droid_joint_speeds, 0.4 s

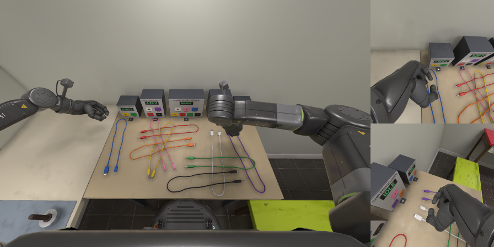R joints 77 36 -87 118 -127 114 -2, 441 -171 912, 40 17 -90, -4 -98 -20, 4, tips 18 33 107, 18 61 108, 6 43 74, -10 40 66, -21 39 60. L joints 79 75 -90 88 -68 47 -150, 486 363 913, -16 -66 -74, -92 -16 35, 5, tips 17 -33 107, 18 -61 108, 6 -43 74, -10 -40 66, -21 -39 60. Torso joints 299. Base. Head 0 50. Camera 86 2 1382, 61 0 -79, 0 -100 0

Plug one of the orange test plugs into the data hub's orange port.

[0.26, -0.50, -0.33, -0.48, 0.67, 0.02, 0.85, 0.95, 0.000, 0.000, 0.000, 0.000, 0.000, 0.000, 0.000, 0.000, 0.000, 0.000, 0.000, 0.000, 0.000, 0.000, 0.000, -0.01, 0.00, 0.00, 0.00, 0.00, -0.01, 0.00, 0.95, 0.000, 0.000, 0.000, 0.000, 0.000, 0.000, 0.000, 0.000, 0.000, 0.000, 0.000, 0.000, 0.000, 0.000, 0.000, 0.004, 0.000, 0.000, 0.000, 0.00, 0.00]
